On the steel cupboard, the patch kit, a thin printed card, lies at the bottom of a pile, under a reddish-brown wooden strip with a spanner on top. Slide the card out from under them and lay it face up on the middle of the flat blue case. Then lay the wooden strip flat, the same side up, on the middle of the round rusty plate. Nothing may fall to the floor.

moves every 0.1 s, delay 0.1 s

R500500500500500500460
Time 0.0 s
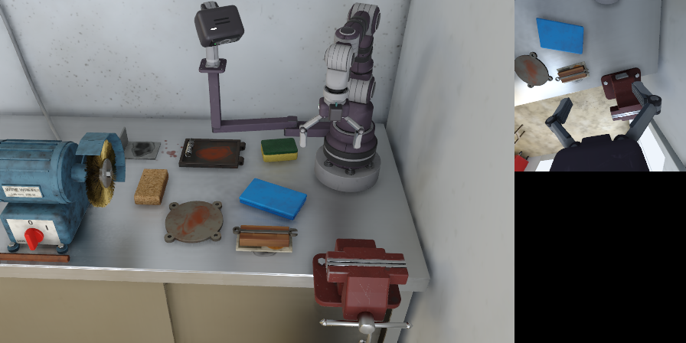C538 R536639445500600500600500496092e554591489

R495506501500499501460
R488516502501498502460
R477530504501496504500
R467543506501494506460
R458553508501492508460
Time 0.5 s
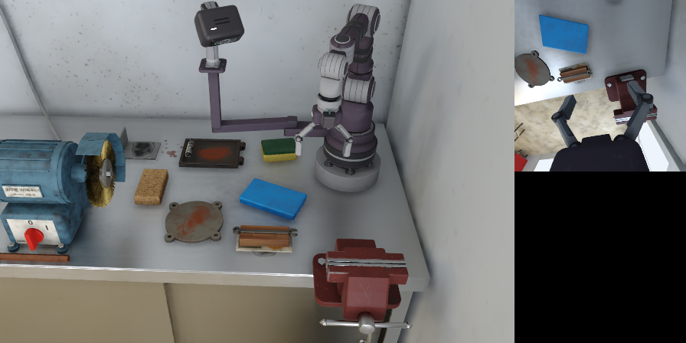C538 R530647446497600501600503500074e553592487

R453559510501491509460
R452561510501491510460
R453562510501491510460
R459559508501492509460
R467555507501493508463
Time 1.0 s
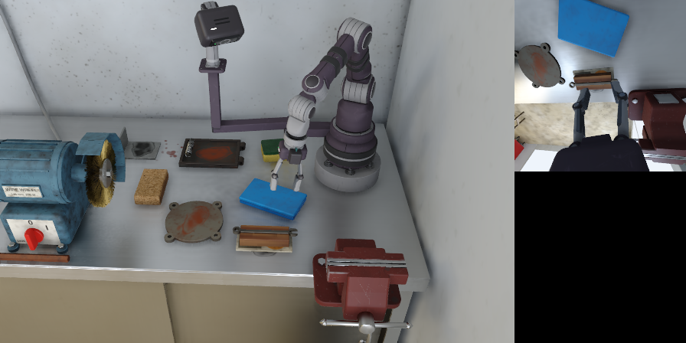C538 R512671449485599501598515512028e547598478

R477548505500495506500
R486540503500497504500
R492528502
hold
hold
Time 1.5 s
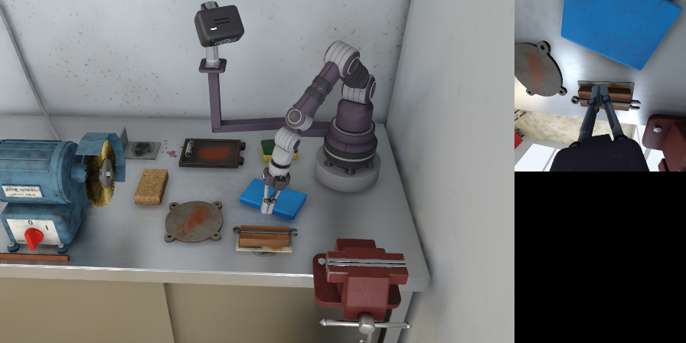C538 R506686451480598501597520516000e542605471

R500502500
hold
hold
R501508497
R501515495
R501519492
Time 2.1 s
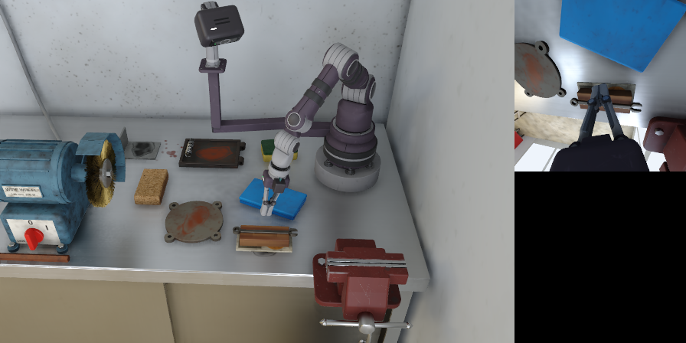C538 R506687450480598501597520516000e541607470

R500519492
R500515492
R500511493
R500508495
R500507497
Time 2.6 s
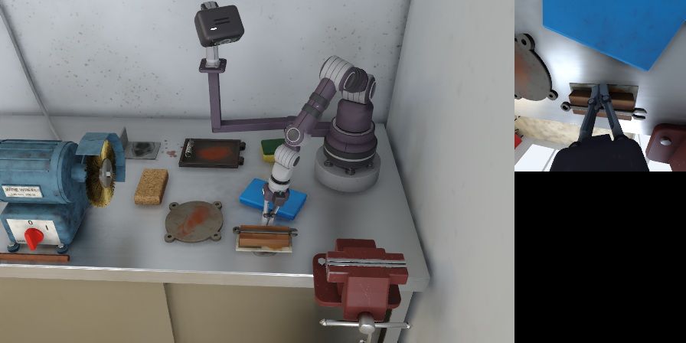C538 R506694447480598501597520516000e540612467

R500506499
hold
hold
hold
R499502499501489500500
R499502499502478499500
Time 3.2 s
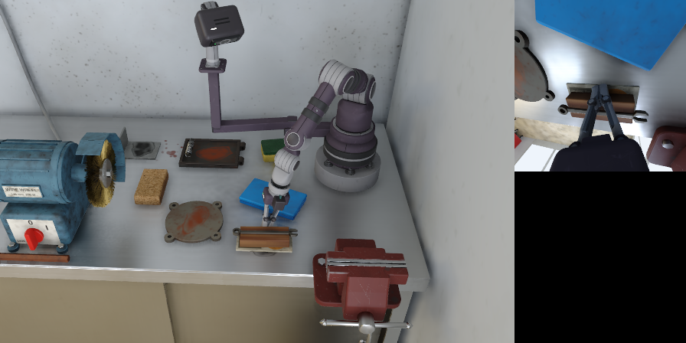C538 R506695447480598501597520517000e539612467

R499502498503469499500
R499502498504466499500
R499502498504465500500
R499502498504465500500
R499502498503465500500
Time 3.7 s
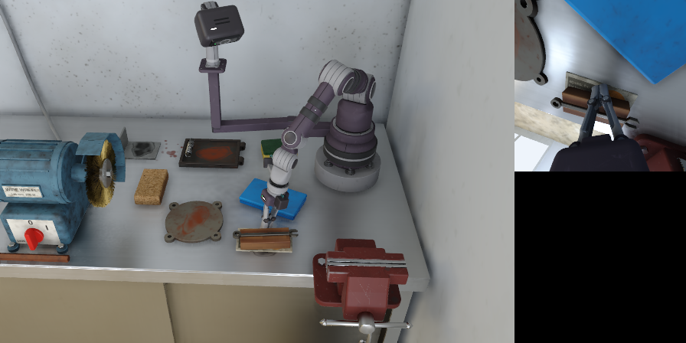C538 R506695446481598497582517555000e540613466

R499502497503465500500
R500502497503464501500
R500502497503464502500
R501502498502464502500
R501502498502465502500
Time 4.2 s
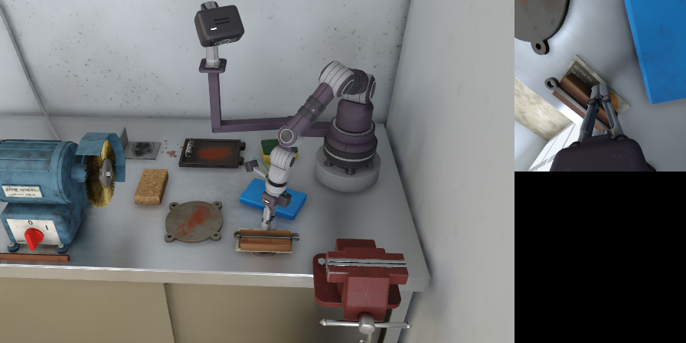C538 R506695445483598493551515585000e540613466

R501502498502465502500
R501502497502467502513
R501502495501475502500
R500501491500486501527
R500501489
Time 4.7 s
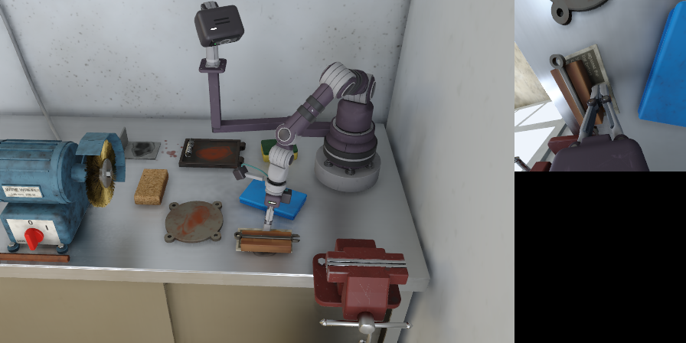C538 R506695444486598488506513599002e540614465

R499502489500498500538
hold
R498504499500500500538
R497504505
R497504509500500500522
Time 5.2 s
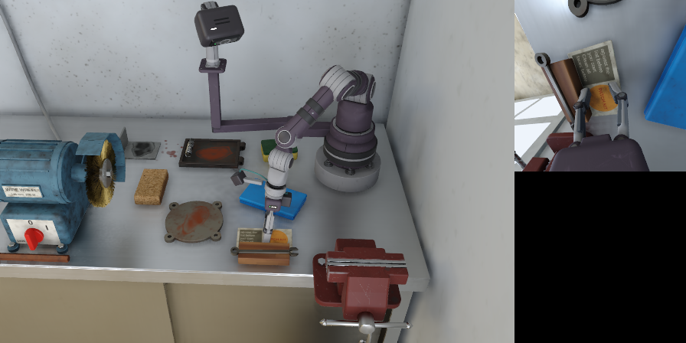C538 R506695441486598488503513599039e540615465

R497503513
R498501515
R498497512
R498494507501500499517
R497498502507500492500
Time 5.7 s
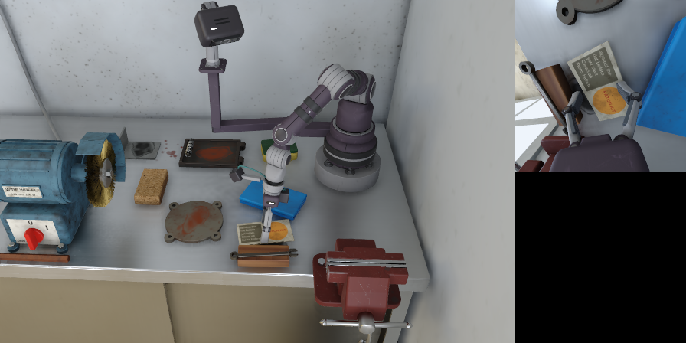C538 R505695445486598488503513599061e539614466

R496504500512500486500
R496507500512500487500
hold
hold
hold
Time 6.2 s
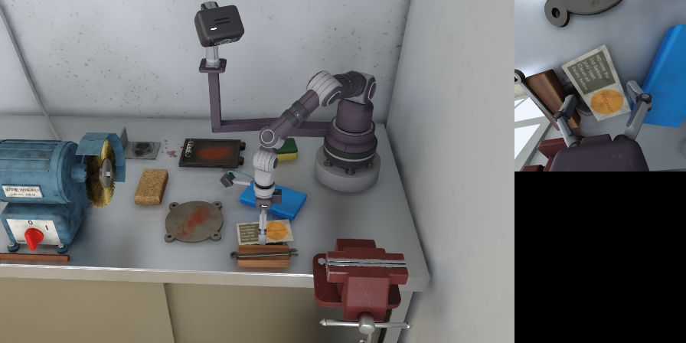C538 R504696446499600499504501600080e534619467

R500500500500500499500
hold
hold
hold
R503500500500491500500
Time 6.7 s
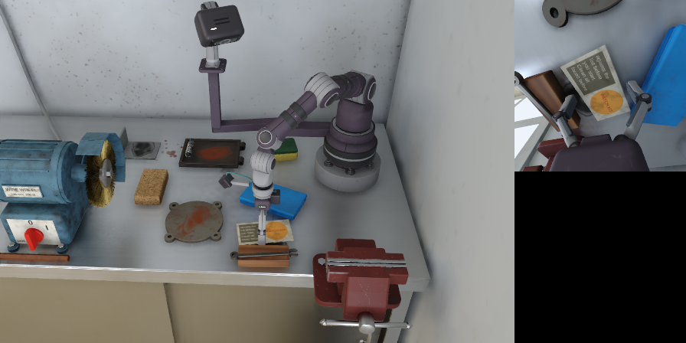C538 R504696446500600500504500600080e533620467

R505500499500484500500
R505502499500484500500
R503504499
R501506500
R500505500500499500485
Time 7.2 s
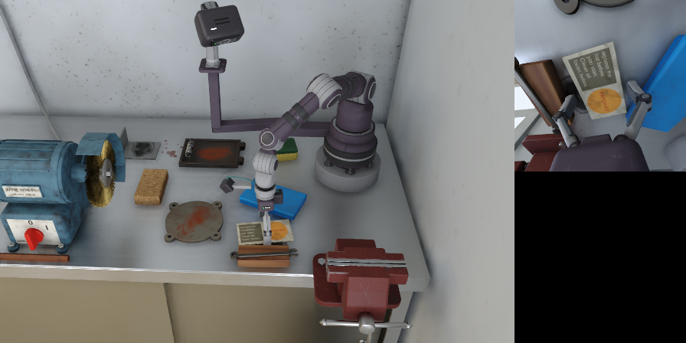C538 R505697445500600500489500599080e534620466

hold
hold
hold
hold
hold
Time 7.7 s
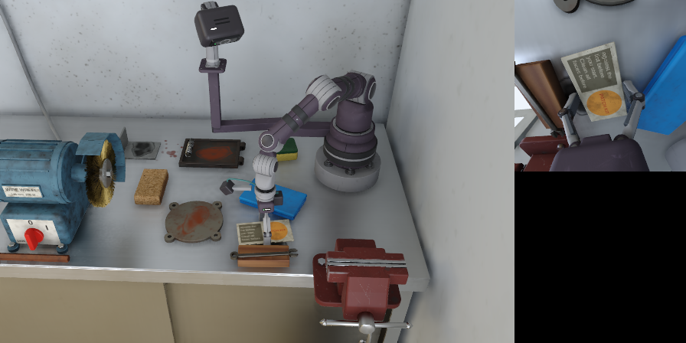C538 R505698445500600500488500599070e534620466

R500499500
R500492500
R501483501500502500500
R503474509500508500500
R505469520500516500500
R508473536500524500500
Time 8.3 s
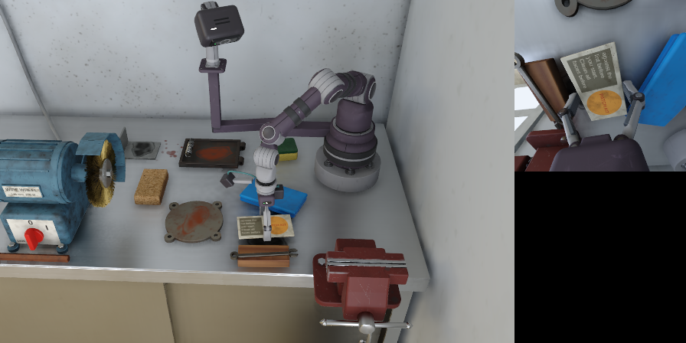C538 R505693447500600499493501600070e535617466

R511481549501528500500
R513491555501529499500
R513500554501527499500
R511507545501524499500
R508512535501520500500
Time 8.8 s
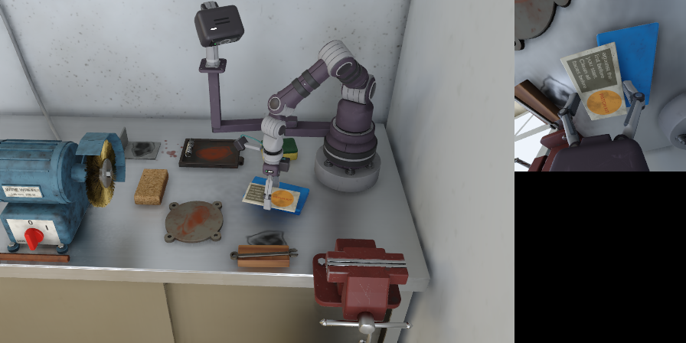C538 R509687465500600499529501596069e539605473

R505515522501513500500
R503515512500508500500
R501512505
R500508502
hold
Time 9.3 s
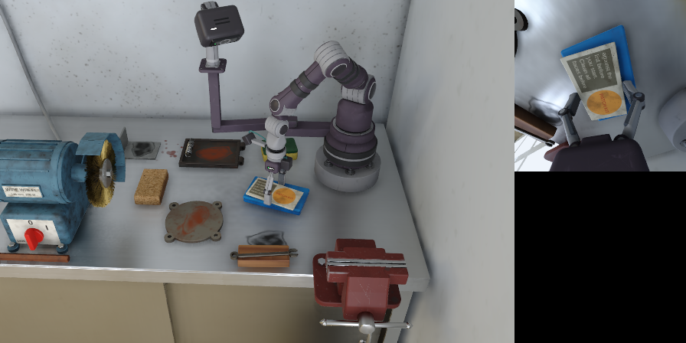C538 R511692473500600500543500590069e537606474

R500502500
hold
hold
R500493500500498500500
R501487502500496500500
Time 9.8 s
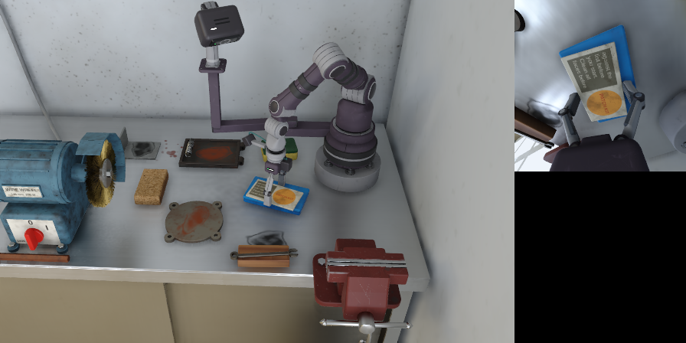C538 R511693473500600500543500590069e537607473

R503489506500493500500
R505496510500492500500
R505504508500493500500
R503509505
R501509502
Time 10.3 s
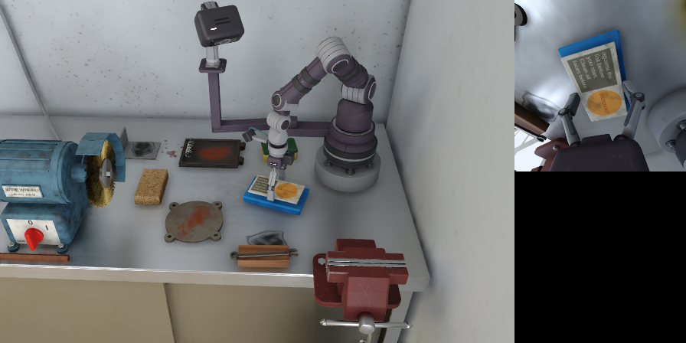C538 R512691475500600500535500594069e538604475

R500507501
hold
hold
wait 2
R500500500500500500510
hold
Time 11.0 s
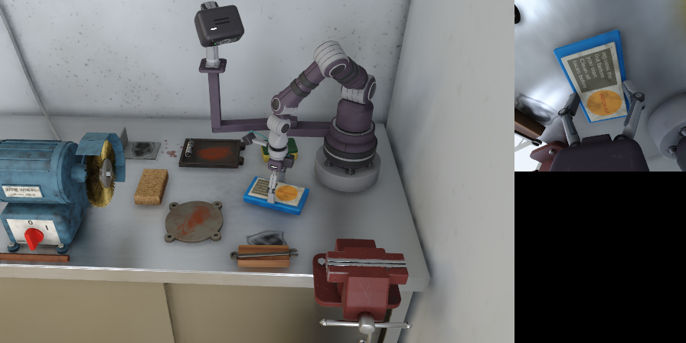C538 R512693476500600500535500594069e537606474

hold
hold
hold
hold
R500496500500499501500
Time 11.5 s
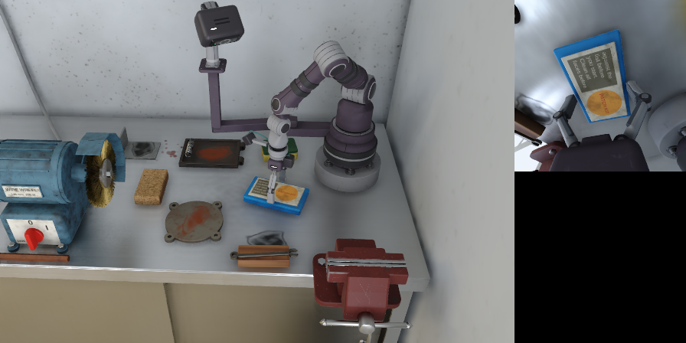C538 R512693476500600500535500594080e537606474

R500487499501498501500
R499477491501496503460
R497469478502493505460
R494469461502489508460
R492474445503487510500
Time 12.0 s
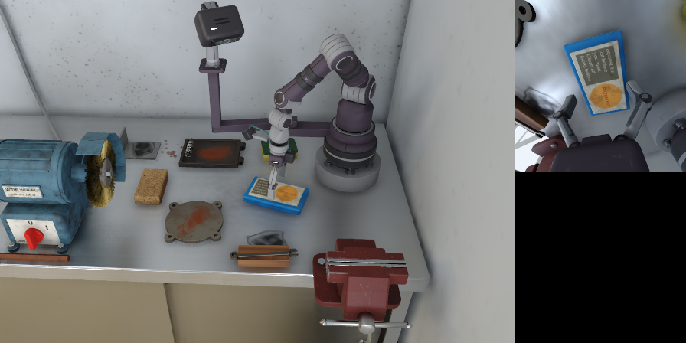C538 R512686472497600501530500596078e543601476

R491483433502485511460
R491490427502485511460
R492496426501485511500
R493501427500485511500
R493505433500486510500
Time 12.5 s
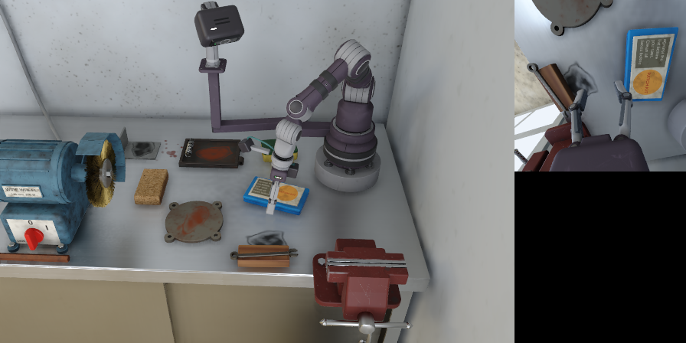C538 R509680448483599503512499599042e547605469

R494509441499487509500
R495513453499490507500
R496516466499492506500
R497515479499494504500
R498511489
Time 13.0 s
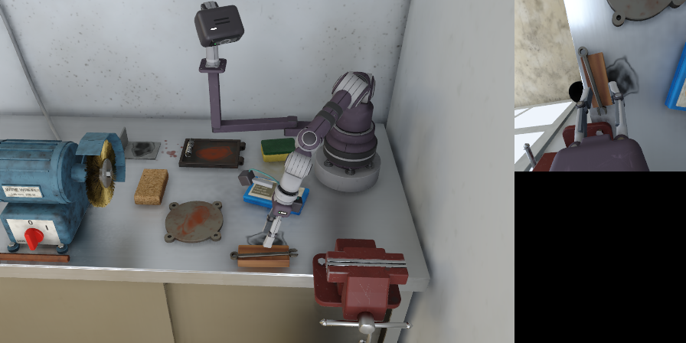C538 R506684425471596499495499600028e546620460

hold
hold
hold
hold
R500504500
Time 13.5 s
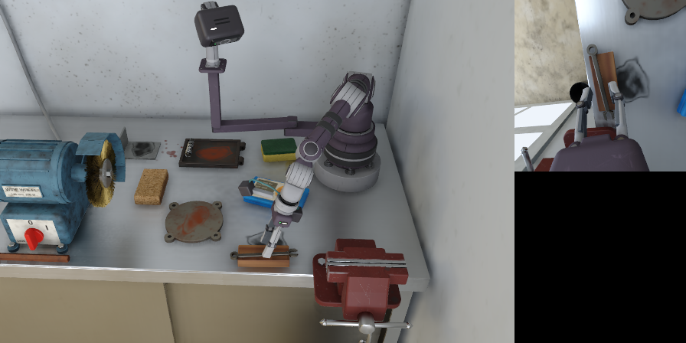C538 R506686423470595498492500600028e545621460

R500507500500501500500
R500510500
R500510500
R500508500
R500506500
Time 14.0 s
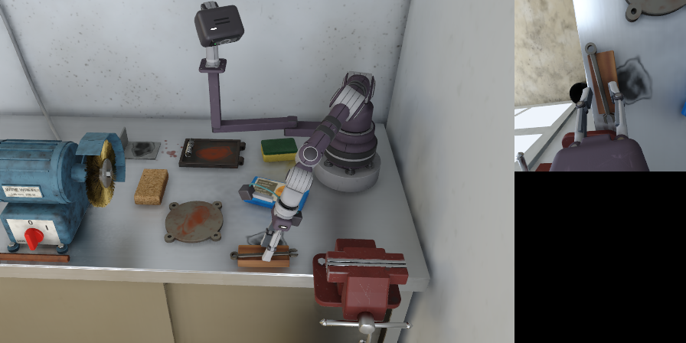C538 R506689423470595498493500600028e545623459

hold
hold
hold
R500500500500500500472
hold
hold
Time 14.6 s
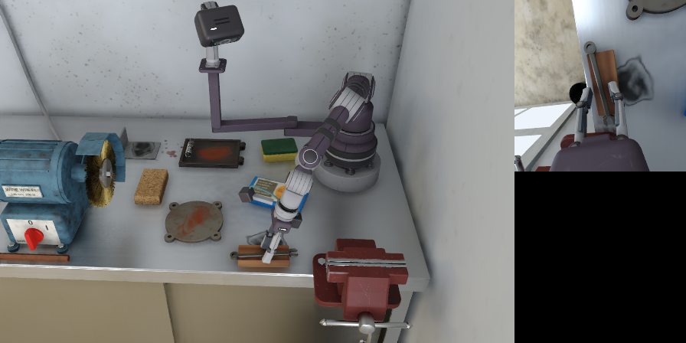C538 R506690423470595498493500600028e545624459

hold
hold
hold
hold
hold
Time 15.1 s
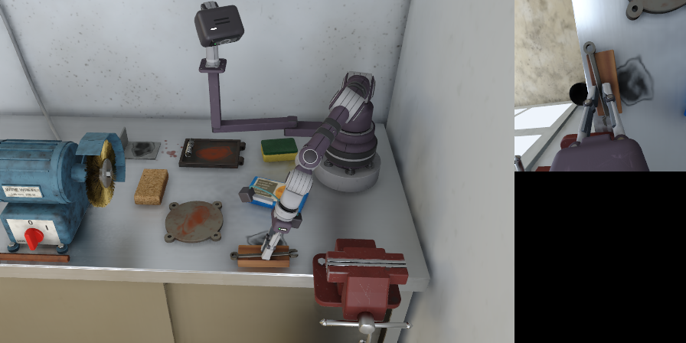C538 R506690423470595498493500600008e545624459

R500499501
R500493506500501500500
R500488514500502500500
R501488528500504500500
R501494540500506500500
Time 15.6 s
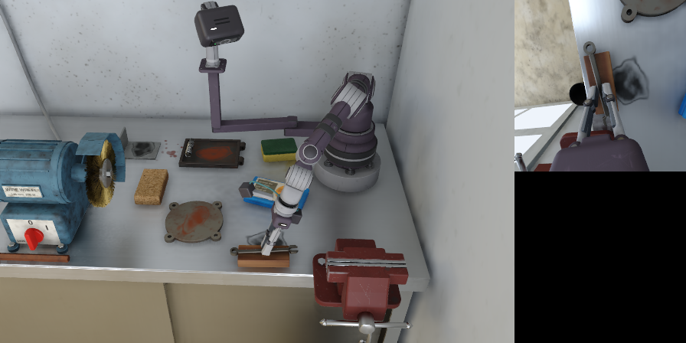C538 R506688426469595498494500600008e546621460

R502507541500507500500
R501518534500507500500
R501523521
R501522511
R501516504
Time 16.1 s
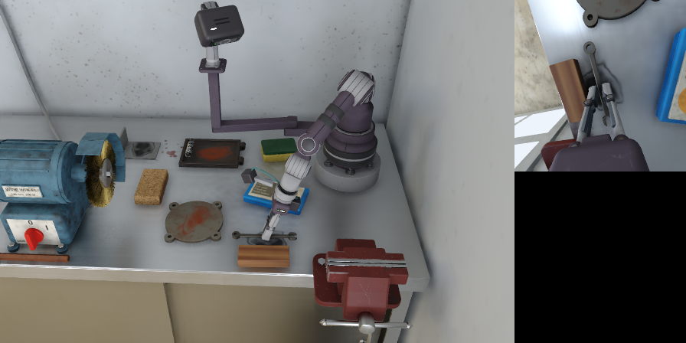C538 R506693439469595500502500600008e548616461

R500510501500500500510
R500505500500500500507
hold
hold
R500499500
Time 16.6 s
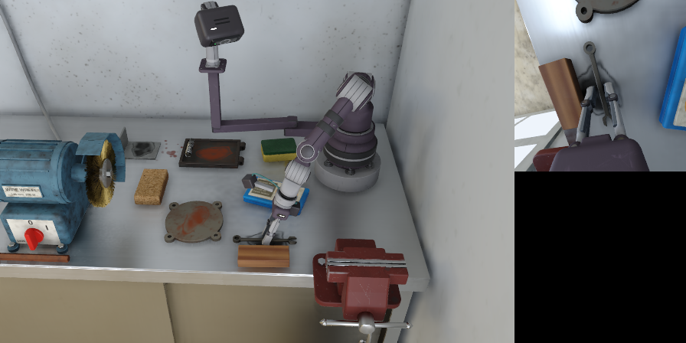C538 R506695439469595500503500600015e548618460

R500492500
R500483498500500501540
R499476491500500504540
R498473483501499507540
R498479473501499509540
